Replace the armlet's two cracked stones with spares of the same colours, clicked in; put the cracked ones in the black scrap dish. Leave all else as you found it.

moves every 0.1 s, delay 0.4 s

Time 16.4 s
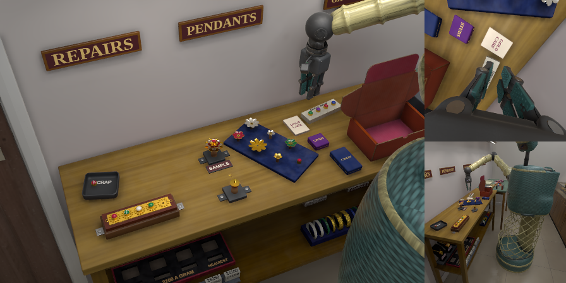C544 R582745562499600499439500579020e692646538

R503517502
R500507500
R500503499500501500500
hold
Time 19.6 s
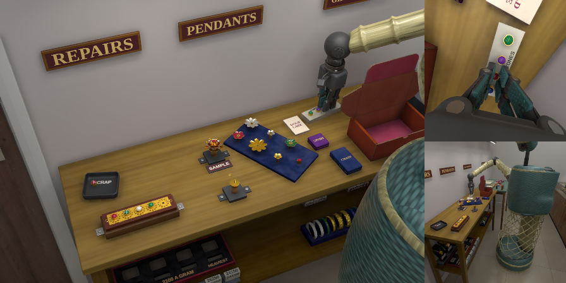C544 R598766568500600500448500586011e704660538

R498479498
R495472495
R483472486
R471477476500501499500
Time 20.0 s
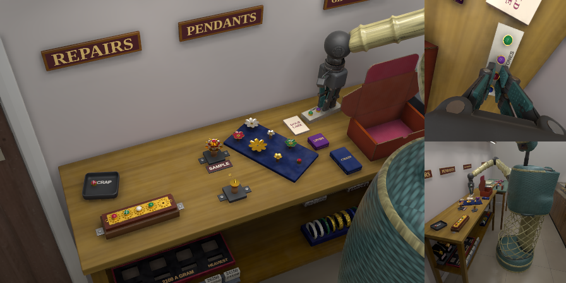C544 R598765568500600500448500586011e704660538

R462487469500502499500
R459495466
R459498465500501501500
R459500467500502501500
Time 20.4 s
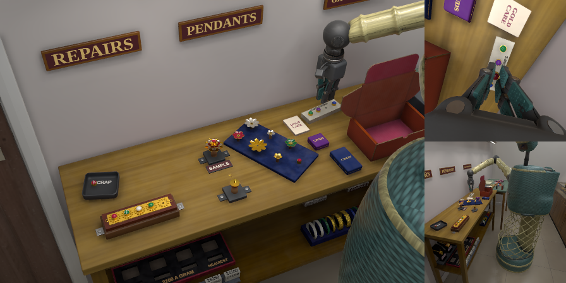C544 R593754564500600500448500586011e703655536

R459500467499502501500
R459500466499502501500
R459499466
R458499466500501501500
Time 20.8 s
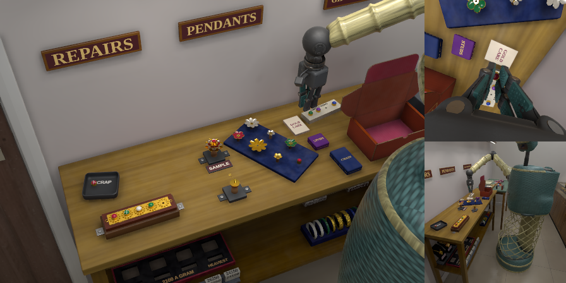C544 R575751550501600501451500587011e685642539

R459500466500502501500
R459500466
R459499467499502501500
R458500467
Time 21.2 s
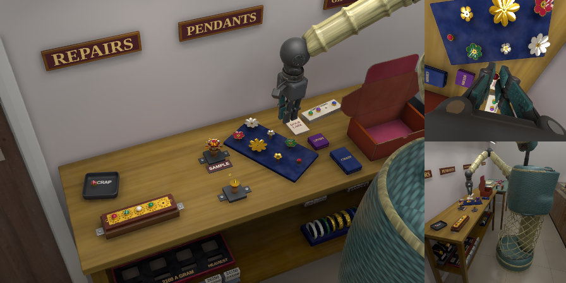C544 R557751535501600500453500588011e662633540

R458500467500502501500e448490489
R458499466500502501500e449490486
R458499466
R459500467500502501500
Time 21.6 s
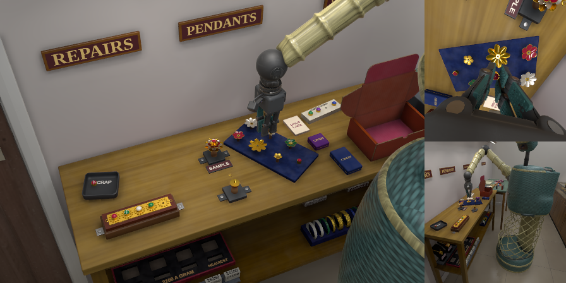C544 R539751520501600500455500589011e640627538

R459500468
R459499467499502500500
R459499467
R458499467500502501500e457500478
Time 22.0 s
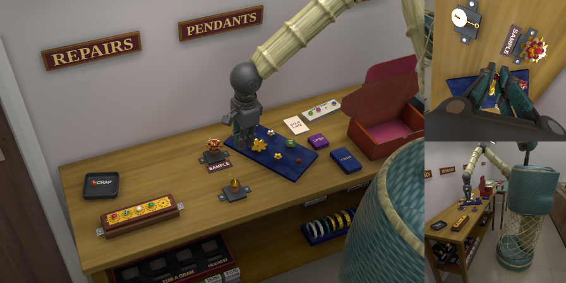C544 R520751505501600500457500590011e617624532

R458500467e457500476
R459499467500501501500
R459499467500502501500
R460500468
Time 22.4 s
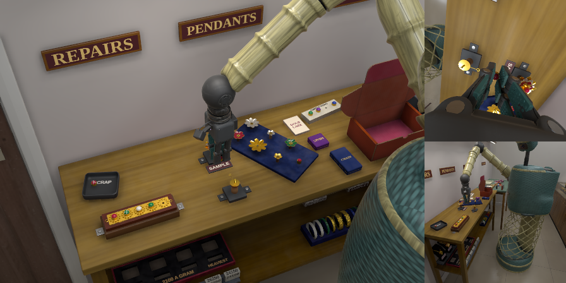C544 R502751491501600500459501591011e597624525

R459500467500501501500
R460501467500501501500e464509474
R465507471500501501500e466510475
R472513477e472513481
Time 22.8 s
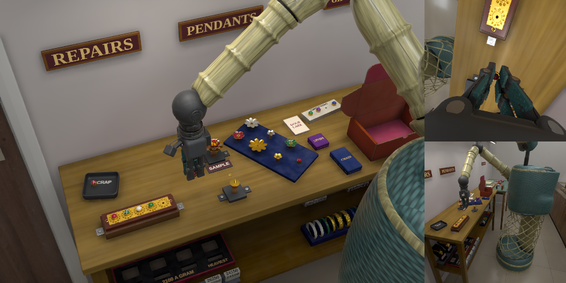C544 R484750476501600500462500592011e578625515

R484515487
R495513497
R500508500
R500504500500501500500
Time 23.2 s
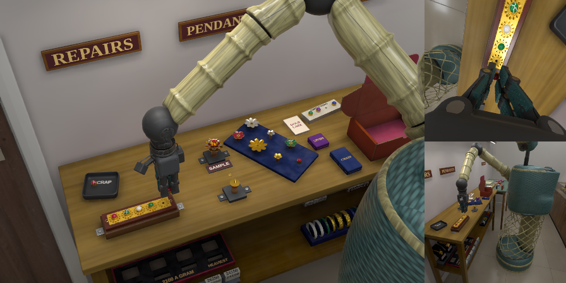C544 R467752462501600500463500593011e562630504

R500502500
hold
hold
hold
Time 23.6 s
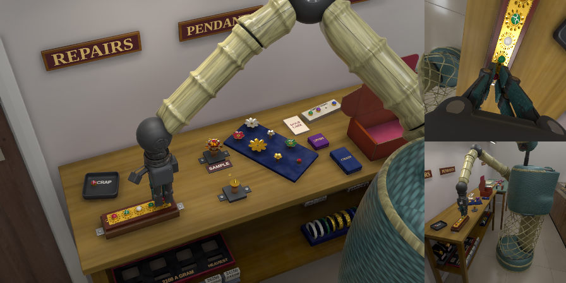C544 R464757460500600500463500593011e556634501

hold
hold
hold
hold
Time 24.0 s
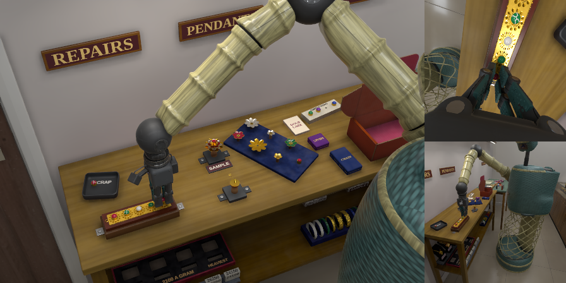C544 R464758460500600500464500593011e556634501

R500500501
hold
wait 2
R500501501
R500502502
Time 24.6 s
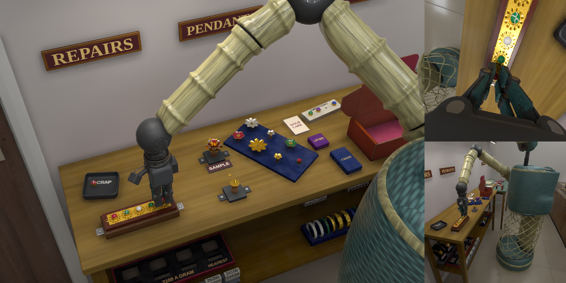C544 R464758460500600500464500593011e556634501

R500503501
R500503500
R500503500
R500504500
R500506500
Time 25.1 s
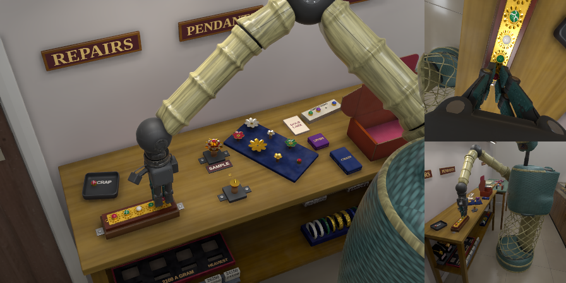C544 R464758461500600500464500593011e556635502

R500506500
R500506501
R500508501
R500509501
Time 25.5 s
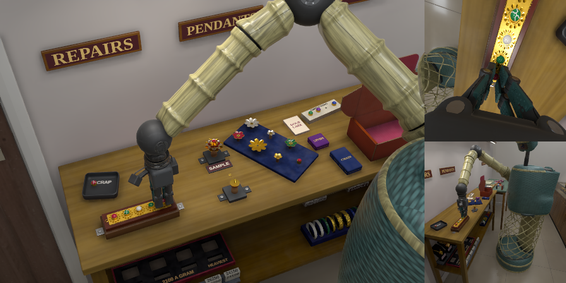C544 R464760461500600500464500593011e555635502

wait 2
R500505500
R501502500
R501500500
R501498500
hold
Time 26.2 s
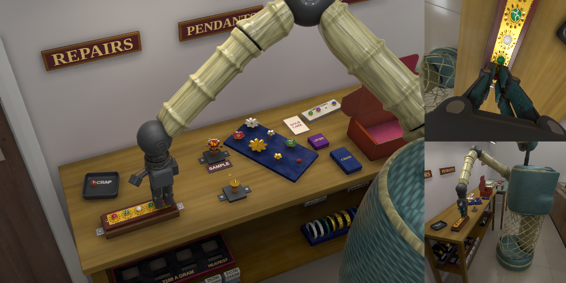C544 R464760461500600500464500593011e555636502

hold
R500498500500499500515
hold
hold
hold
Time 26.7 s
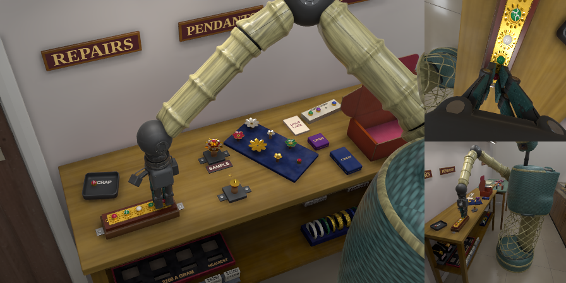C544 R464760461500600500464500593011e555636502

hold
hold
R501495500
R499489499
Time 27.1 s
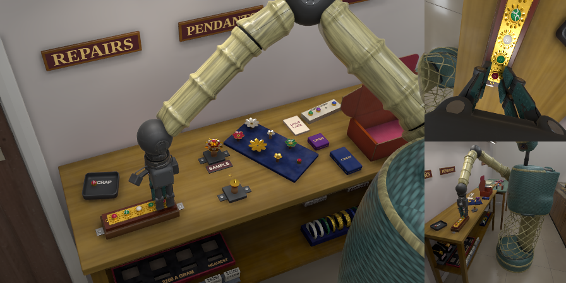C544 R464760461500600499463500593026e556636502

R491483496
R481482492
R468488486e481505481
R459497483e473513476
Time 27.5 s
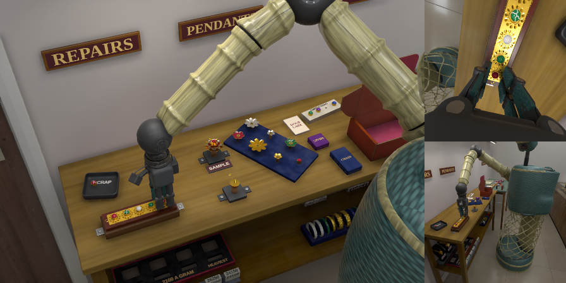C544 R465759461500600500463500593026e556635502

R459504482e471521478
R464509485
R477514491
R490517496
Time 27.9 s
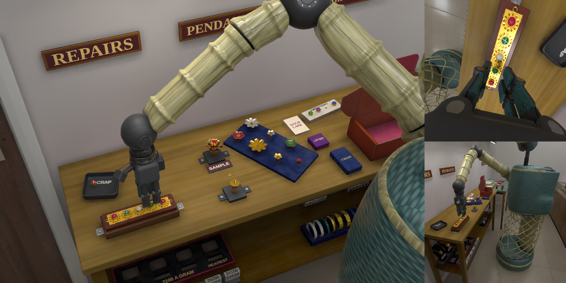C544 R454752457500600500463501593026e552635498

R498514499
R500508500
R500503500
hold
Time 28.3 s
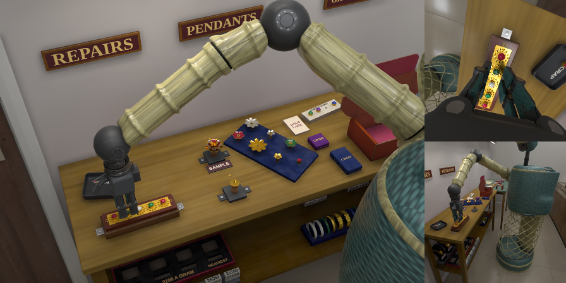C544 R441757451501600500463501593026e541645490

hold
R500500500500500500474
hold
hold
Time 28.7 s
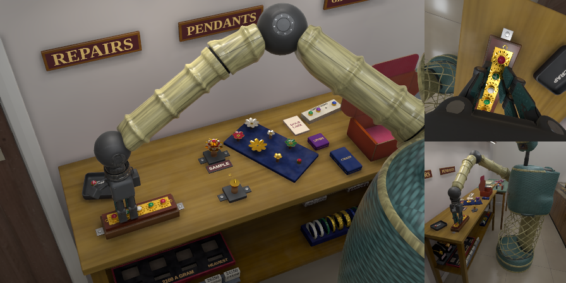C544 R440760451500600500463500593026e540647490

hold
hold
hold
R500496499
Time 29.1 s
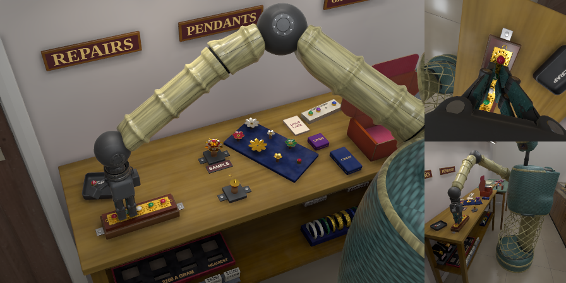C544 R440760452500600500463500593012e540647490

R500491499
R500485500500501500500
R498480504
R490481516500504500500
R481486529500507500500e498504501
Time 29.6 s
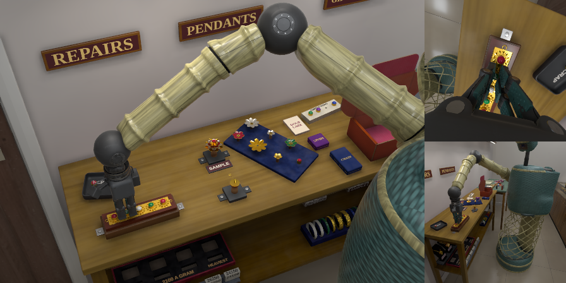C544 R440759451500600500463500593011e540647490

R474494538500508500500
R472501541501509500500
R472508540501509500500
R475514536500508500500
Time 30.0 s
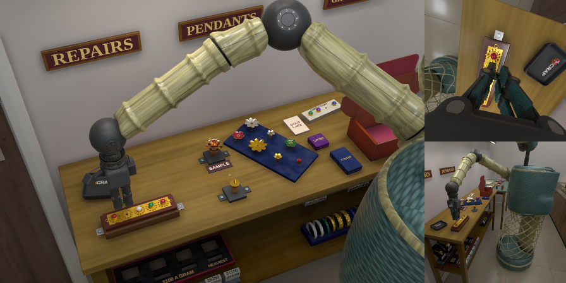C544 R437751456500600500467500595011e542645491

R482526526500507501500
R490534515501505501500
R496531506e492516497
R499523501
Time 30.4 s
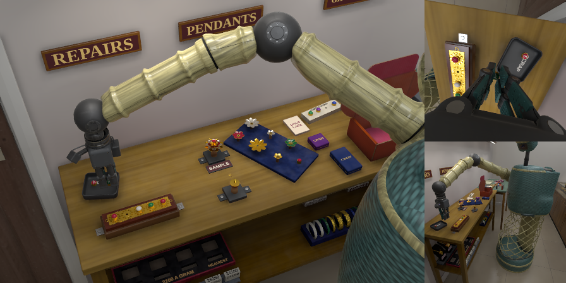C544 R425753474501600499480501598011e538654492

R500514499
R501509499
hold
R500503499
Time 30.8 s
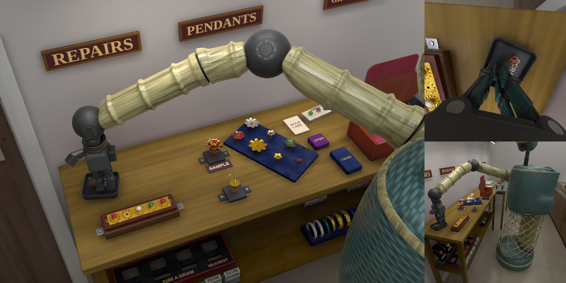C544 R421765480501600500486500599011e533665492

hold
hold
R500503499500500500510
hold
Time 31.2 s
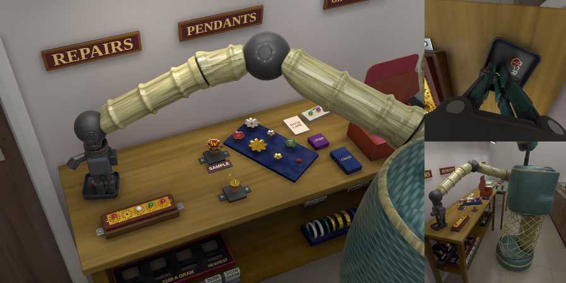C544 R421768480500600500486500599011e533667492

hold
hold
R501499500
hold
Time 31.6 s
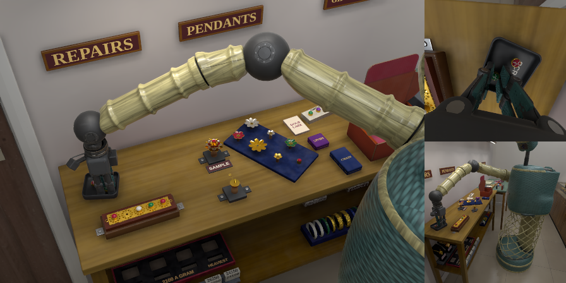C544 R421768480500600500486500599021e532667492

hold
hold
hold
hold
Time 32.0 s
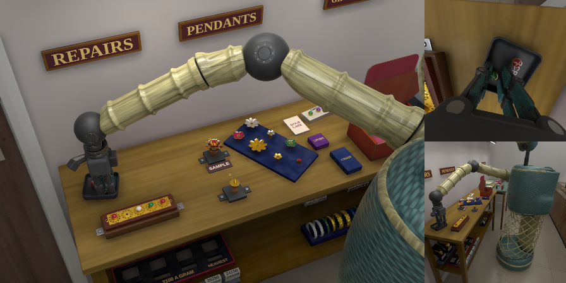C544 R421769480500600500486500599021e532667492

hold
hold
hold
hold
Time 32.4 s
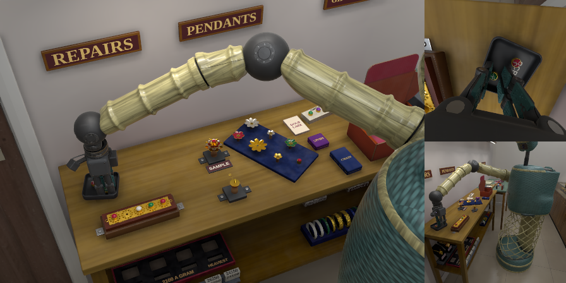C544 R421769480500600500486500599021e532667492

hold
hold
hold
hold
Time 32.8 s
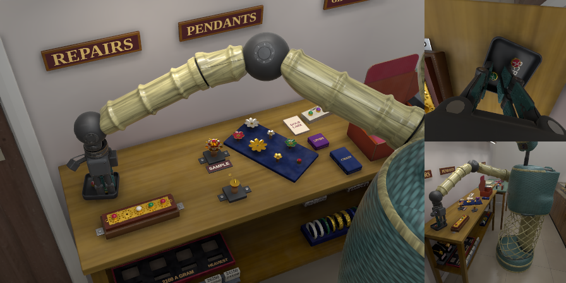C544 R421769480500600500486500599021e532667492

hold
hold
hold
hold
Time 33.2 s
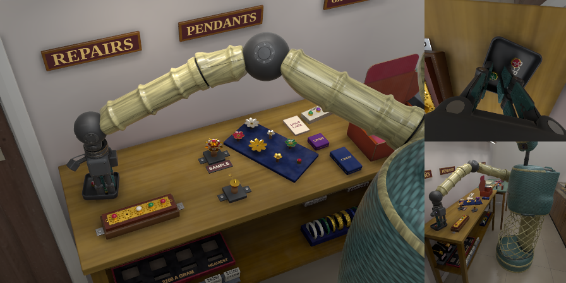C544 R421769480500600500486500599021e532667492

hold
R500496500
R500491500
R500488500
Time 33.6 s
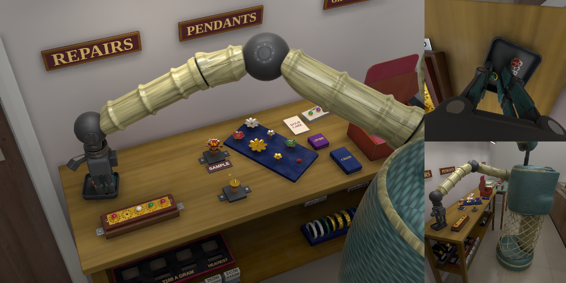C544 R421769480500600500486500599021e532667492

R500488500
R500492500
hold
hold
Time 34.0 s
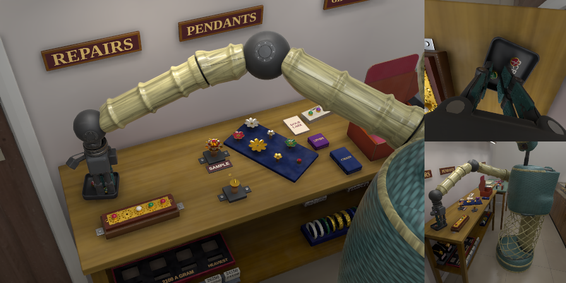C544 R421766480500600500486500599021e533666492

hold
R500493499
R501485500
R505474503
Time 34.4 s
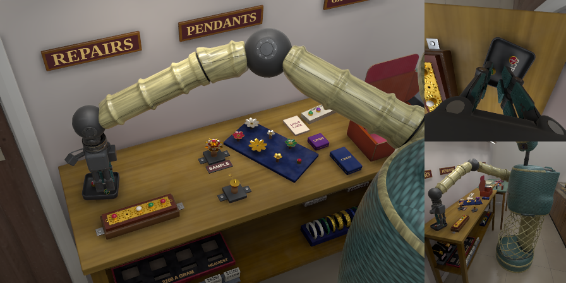C544 R421764480500600500486500599021e533664492

R512469507
R524473516500499500500e523471517
R536484523500498500500e530471525
R542493528500498500500e534475530
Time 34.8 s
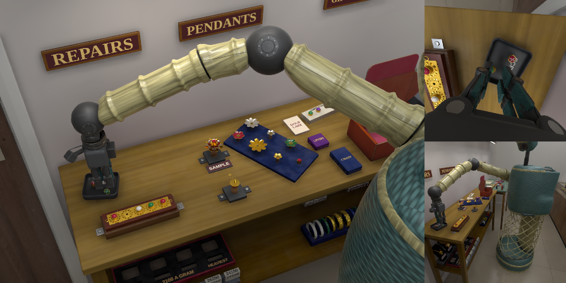C544 R422759480500600500486500599021e534663492

R544498529499497499500e535480531
R544499529499496499500
R544500528500497499500
R544500528500497499500
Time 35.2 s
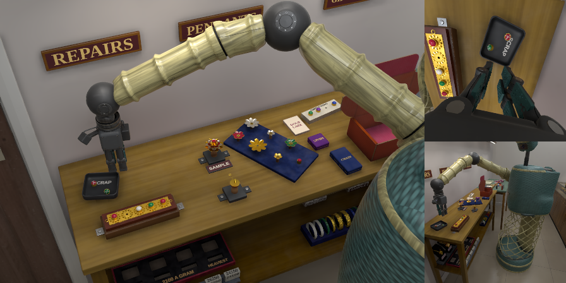C544 R434750487499600501484499599021e544651499

R544501528500496499500
R543500528500496500500e537488523
R544500528500497500500e538488521
R544499528500497499500e538491521
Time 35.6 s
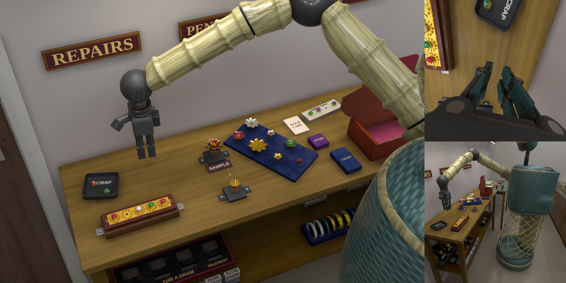C544 R453749500500600500479500598021e560642513

R543500528500497499500e538495521
R543500527500497499500e539495519
R544500526500496499500e541495518
R545499525500496499500e542496517
